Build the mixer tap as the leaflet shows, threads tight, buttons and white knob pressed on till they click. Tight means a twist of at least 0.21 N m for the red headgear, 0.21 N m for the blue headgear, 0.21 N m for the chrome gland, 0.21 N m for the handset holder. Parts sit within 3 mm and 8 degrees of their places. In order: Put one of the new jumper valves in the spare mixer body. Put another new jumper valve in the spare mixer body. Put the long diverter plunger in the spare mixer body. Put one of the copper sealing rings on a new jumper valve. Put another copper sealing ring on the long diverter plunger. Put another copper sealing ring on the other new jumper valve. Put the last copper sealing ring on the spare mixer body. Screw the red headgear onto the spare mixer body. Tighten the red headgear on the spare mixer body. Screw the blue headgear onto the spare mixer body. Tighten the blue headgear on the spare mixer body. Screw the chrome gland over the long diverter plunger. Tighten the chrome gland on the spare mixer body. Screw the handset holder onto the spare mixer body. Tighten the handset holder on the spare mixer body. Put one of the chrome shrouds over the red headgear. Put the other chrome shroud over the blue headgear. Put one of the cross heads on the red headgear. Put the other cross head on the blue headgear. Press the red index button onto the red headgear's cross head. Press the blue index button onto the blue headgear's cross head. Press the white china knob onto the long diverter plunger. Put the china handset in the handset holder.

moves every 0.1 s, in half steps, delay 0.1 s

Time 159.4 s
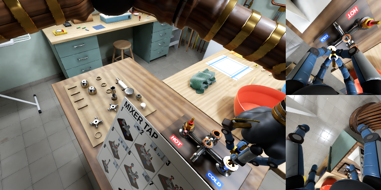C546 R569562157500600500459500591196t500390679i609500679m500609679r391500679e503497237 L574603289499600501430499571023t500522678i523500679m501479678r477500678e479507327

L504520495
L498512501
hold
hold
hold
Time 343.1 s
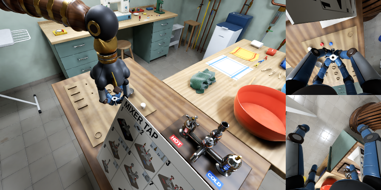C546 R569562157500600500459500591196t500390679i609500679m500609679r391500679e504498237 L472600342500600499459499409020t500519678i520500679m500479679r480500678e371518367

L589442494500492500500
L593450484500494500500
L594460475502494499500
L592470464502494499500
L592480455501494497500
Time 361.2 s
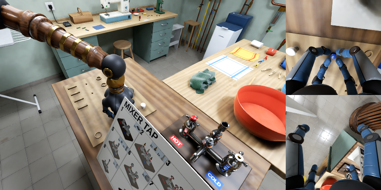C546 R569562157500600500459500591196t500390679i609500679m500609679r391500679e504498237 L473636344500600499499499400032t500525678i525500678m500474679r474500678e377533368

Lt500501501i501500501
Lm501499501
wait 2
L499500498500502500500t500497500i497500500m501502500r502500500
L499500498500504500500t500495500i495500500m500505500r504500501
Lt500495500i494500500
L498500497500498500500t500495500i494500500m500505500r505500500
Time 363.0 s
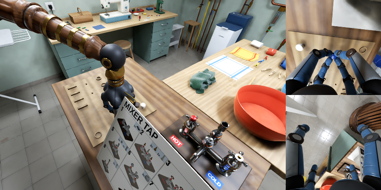C546 R569562157500600500459500591196t500390679i609500679m500609679r391500679e504498237 L474625344501600500498500400016t500517679i517500679m499482678r482500679e376526368

L577434485501502502500e579474507
L591450481
L597460471500502500500
L595466460
L591472453502502499500
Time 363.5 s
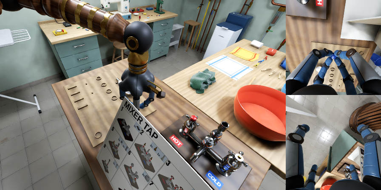C546 R569562157500600500459500591196t500390679i609500679m500609679r391500679e504497237 L496608340500600500496500400016t500517679i517500679m499482678r482500678e398519369

L590476447
L589478443501502497500
L588480441
L585482440500502500500
L584484438
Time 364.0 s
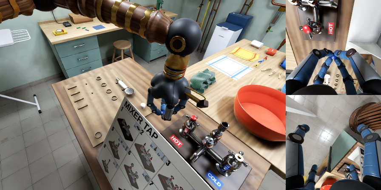C546 R569562157500600500459500591196t500390679i609500679m500609679r391500679e504497237 L522602325500600500495500400016t500517679i517500679m499482678r482500678e426517364

L586484437501502497500
L586484437501502497500
L585484436501502497500
L585484436501502497500t500490494m502514492
L584484438
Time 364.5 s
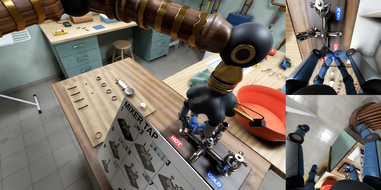C546 R569562157500600500459500591196t500390679i609500679m500609679r391500679e503497237 L546598309500600500493500400016t500517679i517500679m499482678r482500678e452516352

L584486438502502499500
L579490441502504499500
L571492447
L558498456501502497500
L543506467
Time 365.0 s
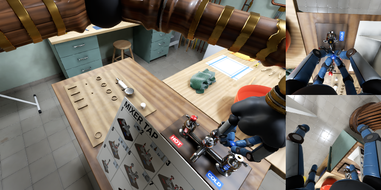C546 R569562157500600500459500591196t500390679i609500679m500609679r391500679e503497237 L570595292499600500491500400015t500517679i517500679m500482678r482500678e474517334

L522514482
L506520494
L498514501
hold
L497498499
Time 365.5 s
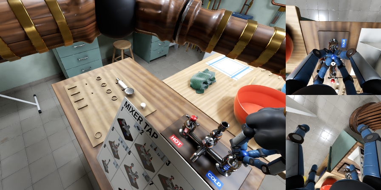C546 R569562157500600500459500591196t500390679i609500679m500609679r391500679e503497237 L576599288500600500490500400015t500517679i517500679m500482678r482500678e480519328

hold
Li484501491m501514493r513499493
L498502497
L496508498
L496510498
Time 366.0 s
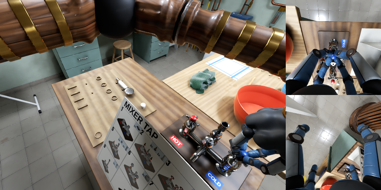C546 R569562157500600500459500591196t500390679i609500679m500609679r391500679e503497237 L576600288500600500490500400016t500517678i517500679m500482679r482499678e480519328

L496510498
L498508497
L498508497
L499510498
L497510499
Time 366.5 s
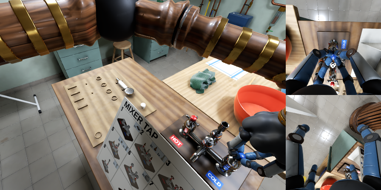C546 R569562157500600500459500591196t500390679i609500679m500609679r391500679e503497237 L576603287500600500490500400016t500517678i517500679m500482679r482499678e480521328

L497508499
L497512499
L497514499
hold
hold
hold
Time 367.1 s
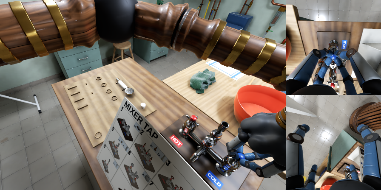C546 R569562157500600500459500591196t500390679i609500679m500609679r391500679e504497237 L576604287501600500490500400015t500517678i517500678m500482679r482499678e480522328

Lt500495498i491500496m500508496r507500497
L497508499t500499500i499500500m500501500r501500500
Lt500501500i501500500m500499500r499500500
L497504499t500501500i502500500m500498500r499500500
L497490499t500502499i502500499m500498499r498500499
L494470501t500502499i502500499m500498499r498500499
L480454514t500508500i508500500m500493500r492500500
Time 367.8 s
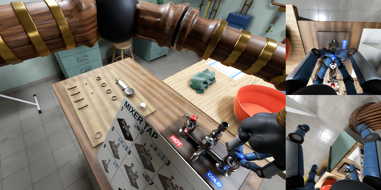C546 R570562157500600500459500591196t500390679i609500679m500609679r391500679e503497237 L576603288500600500490500400021t500520678i519500678m500480678r479499678e480522328

L464450530499498498500t500509501i509500501m500492501
L446462550498494501500r494501501e456492547
L432476566498492501500
L426486572500492500500
L424490573500492500500
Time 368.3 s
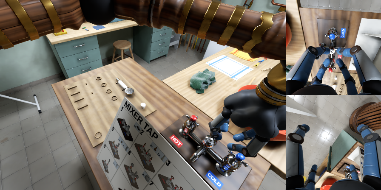C546 R569562157500600500459500591196t500390679i609500679m500609679r391500679e503497237 L563593301501600500494500400038t500529679i528500679m500472679r472500679e468516340

L424498573499490503500
L424502573499490503500
L423506571499492503500
L423510571499492503500
L426516572499490503500
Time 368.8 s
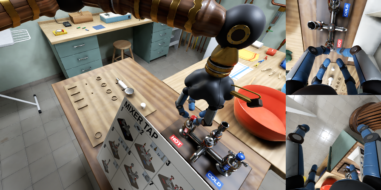C546 R569562157500600500459500591196t500390679i609500679m500609679r391500679e504497237 L542594321501600500503500400038t500529679i528500679m500471679r472500679e445514356

L428520571501490502500
L427526569500492500500
L429530568500492500500
L428532566501492502500
L429534565501492502500
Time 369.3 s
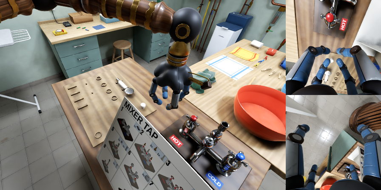C546 R569562157500600500459500591196t500390679i609500679m500609679r391500679e504497237 L522601342501600500511500401038t500529679i528500679m500471679r472500679e422517365

L432540566500490500500
L433544563500490500500
L441546553501492502500
L452548545501492502500
L470550527500492500500
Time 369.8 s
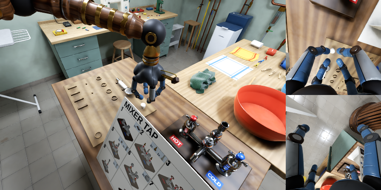C546 R569562157500600500459500591196t500390679i609500679m500609679r391500679e504497237 L504614359500600500520500402038t500529679i528500679m500471679r472500679e403522369

L486550511500492500500e496536500
Re500504500 L496538500e506532499
L498524497
L498512497
hold
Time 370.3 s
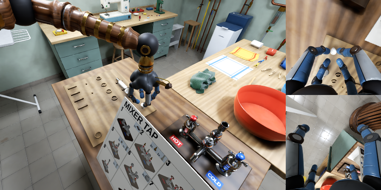C546 R569562157500600500459500591196t500390679i609500679m500609679r391500679e504497237 L501625362500600499524499403038t500529679i528500679m500471679r472500679e399529369

hold
hold
L501510497
L501522497
L499528498
L499528498
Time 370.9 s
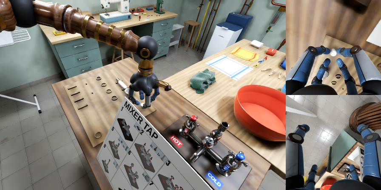C546 R569562157500600500459500591196t500390679i609500679m500609679r391500679e504497237 L501627362500600499524499403038t500529679i528500679m500471679r472500679e400531369

L499522498
L499512498502498499500
L498504497
hold
L499498498
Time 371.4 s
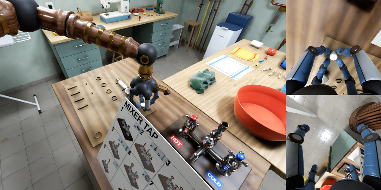C546 R569562157500600500459500591196t500390679i609500679m500609679r391500679e504497237 L501634362500600500525500403038t500529679i528500679m500471679r472500679e400534369

hold
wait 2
L498498497500504500500t500494500i494500500m500506500r505500500
hold
Lt500494500i494500500m500506500r505500500
L501496497500498500500t500494500i493500500m500506500r506500500
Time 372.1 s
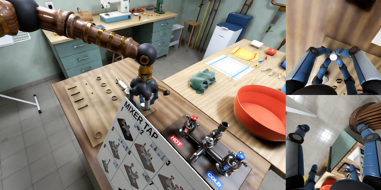C546 R569562157500600500459500591196t500390679i609500679m500609679r391500679e504497237 L501634362500600500523500403030t500524679i525500680m500475680r475500679e400534369

Lt500494500i494500500m500506500r505500500
L499498498500502500500t500499499i496500499m500502499r506500499
Lt500496497i493500496m500507496r506500497
L499496498502498499500t500491494i487500492m500513492r512500493
L499484498t500486493i481500489m500519489r518500489
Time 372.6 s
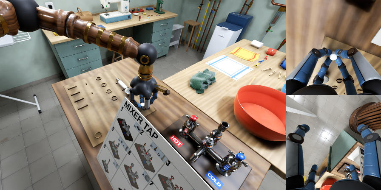C546 R569562157500600500459500591196t500390679i609500679m500609679r391500679e504497237 L501634362500600499523499403023t500521679i520500680m500479680r479500680e400534369

L500468496i481500489
L507450489500502500500
L519438477501506502500
L534434464501506502500
L549434453498506501500
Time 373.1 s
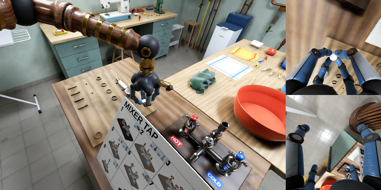C546 R569562157500600500459500591196t500390679i609500679m500609679r391500679e504497237 L503624360501600501522500402020t500519679i519500679m500480679r479500679e401528369

L556436446498508501500
L559438442500508500500
L559442439500506500500e572484485
L562446440500506500500
L563452437500506500500
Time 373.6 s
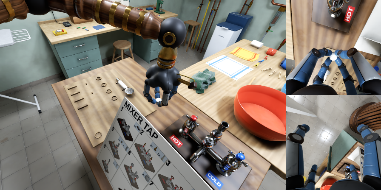C546 R569562157500600500459500591196t500390679i609500679m500609679r391500679e504497237 L519607346500600500515500401020t500519679i519500679m500480679r479500679e417520366

L566456435500506500500
L567460433500508500500
L569466431500508500500
L570472430502506499500
L570478430501506497500
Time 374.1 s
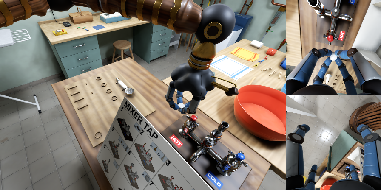C546 R569562157500600500459500591196t500390679i609500679m500609679r391500679e503497237 L538595328500600500509500400020t500519679i519500679m500480679r479500679e438515359

L570486430499506498500
L570492430500506500500
L565504436502508499500
L553516448501508497500
L532532467501506497500
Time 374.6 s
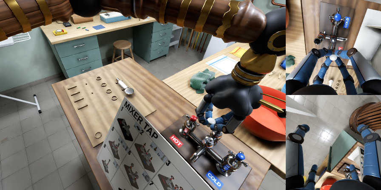C546 R569562157500600500459500591196t500390679i609500679m500609679r391500679e503497237 L558593310499600500502500400020t500519679i519500679m500480679r479500679e460515346

L510542485501506497500i482502490m501518490r518499490
L500538496
L497524499
L497512499
hold
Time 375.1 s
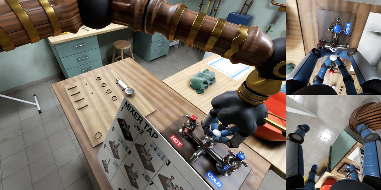C546 R569562157500600500459500591196t500390679i609500679m500609679r391500679e503497237 L562602306500600500498500400020t500519679i519500679m500480679r480500679e465520343

L498498497
hold
hold
L499502498
L498508497
L498510497
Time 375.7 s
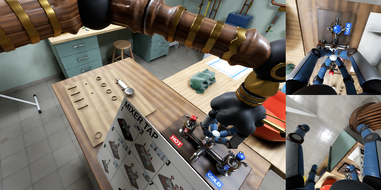C546 R569562157500600500459500591196t500390679i609500679m500609679r391500679e503497237 L562603305501600500498500400020t500519679i519500679m500480679r480500679e465521343

L496508498
L496508498
L499510498
L499510498
L499508498
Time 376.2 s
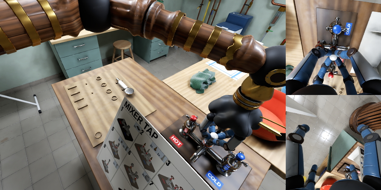C546 R569562157500600500459500591196t500390679i609500679m500609679r391500679e503497237 L562607305500600500498500400020t500519679i519500679m500480679r480500679e465522343

L499508498500500500500
L498508497
L498508497
L498512497
L499512498i481500490m500518491r518500490
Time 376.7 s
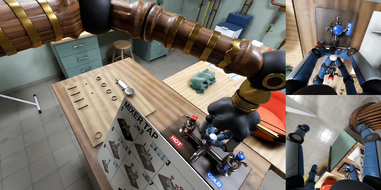C546 R569562157500600500459500591196t500390679i609500679m500609679r391500679e503497237 L562609305500600500498500400020t500519679i519500679m500480679r480500679e465523343

L497512499
hold
hold
L499514498
L498516497
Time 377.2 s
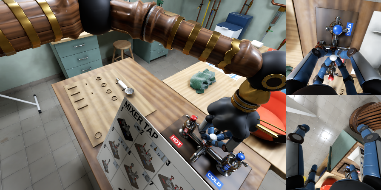C546 R569562157500600500459500591196t500390679i609500679m500609679r391500679e503497237 L562609305501600500498500400020t500519679i519500679m500480679r480500678e465524343

L496516498
Lm500519490r517500491
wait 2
Lt500493496i494500497m500514493r506500497
Lt500513504i512500505m500489504r488500505
Lt500552509i575500506m500449508r423500506
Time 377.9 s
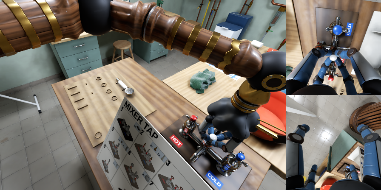C546 R569562157500600500459500591196t500390679i609500679m500609679r391500679e503497237 L562609305501600500498500400020t500519679i520500679m500480679r479500679e465524343

Lt500578504i607500491m500422504r391500490
Lt500569495i603500473m500426495r399500474
L496494498500500500500t500539492
Lt500514495i525500484m500480494r476500484
Lt500505498i511500491r490500492
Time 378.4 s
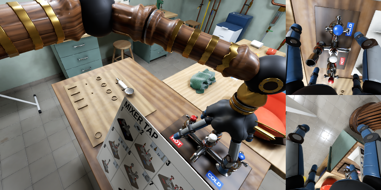C546 R569562157500600500459500591196t500390679i609500679m500609679r391500679e503497237 L562611305500600500498500400187t500604681i635500666m500398681r364500666e465525343

Lt500503499m500497499
L499494498t500492500i502500498m500503500
L499480498t500485500m500509500
L494466501500498500500t500488500m500511500
L480456514500492500500t500494499m500510499
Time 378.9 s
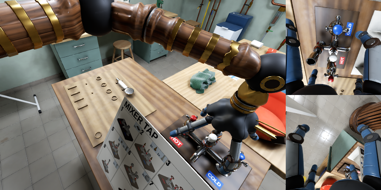C546 R569562157500600500459500591196t500390679i609500679m500609679r391500679e503497237 L562609305500600500498500400185t500600680i643500660m500395679r354500658e465524343

L466454532500484500500t500497499m500510499
L447462552500468500500t500496500m500511500
L434472565498454501500t500494500m500512500
L428480571498450501500t500493500m500512500e430494543
L428486571500450500500t500493500m500512500e427496541
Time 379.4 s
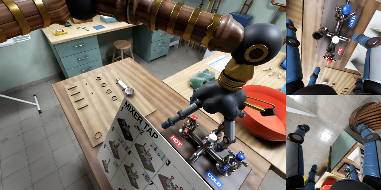C546 R569562157500600500459500591196t500390679i609500679m500609679r391500679e503497237 L551599317501600500523500403157t500590679i644500660m500413679r354500658e452517352

L428490571501448502500t500493500m500512500e426496537
L426492572499448503500t500493500m500512500
L428498571499450503500t500492500m500512500
L428502571501450502500t500492500m500512500
L428504571501450502500t500492500m500512500
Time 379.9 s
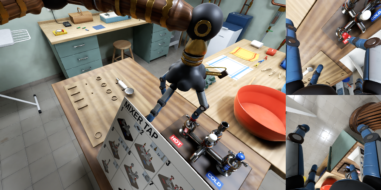C546 R569562157500600500459500591196t500390679i609500679m500609679r391500679e504497237 L531597337501600500567499426127t500578679i644500660m500432679r354500658e429515363

L427508569500450500500t500492500m500512500
L427512569500450500500t500489500m500512500
L427516569498452501500t500488500m500512500
L430520570499450503500t500488500m500506500
L430524570501450502500t500488500m500505500
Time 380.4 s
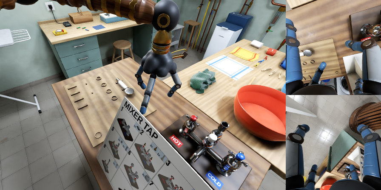C546 R569562157500600500459500591196t500390679i609500679m500609679r391500679e504497237 L513600356501600500592499462097t500565679i644500660m500448679r354500658e407514368

L431526569500450500500t500487500m500504500
L430530567500450500500t500495500m500501500
L432532566501450502500t500497499i501500499m500508498r501500501
L434536562503450501500t500496500i502500498m500501500r500500499
L443540552503450501500t500496499m500504499r501500500
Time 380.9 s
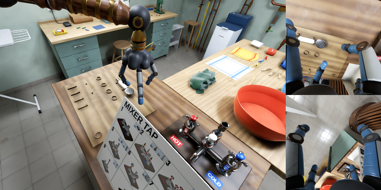C546 R569562157500600500459500591196t500390679i609500679m500609679r391500679e504497237 L491609378500600499599500516073t500549679i644500660m500456679r354500658e389517369

L454542541500452500500t500500501m500498501r499500499
L473546525500454500500t500499500i504500496r495500496
Re501506502 L489546509503462501500t500498500r495500496e503536501
L497536499503480501500e508530502
L498522497i505500496
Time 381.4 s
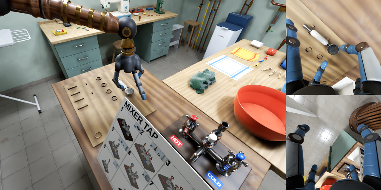C546 R569562157500600500459500591196t500390679i609500679m500609679r391500679e504498237 L481622388500600499582500557068t500545679i643500660m500457679r354500658e382524369

L500508496500500500500
Li503500497
hold
hold
L497510499
